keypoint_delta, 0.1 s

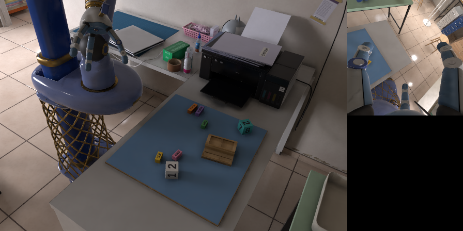R -204 423 712, 6 68 -74, -100 4 -4, 142, tips 0 -82 147, 71 41 147, -71 41 147. Base. Camera 872, 3 66 75, 100 -4 0

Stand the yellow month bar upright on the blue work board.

R500500501 B522501500
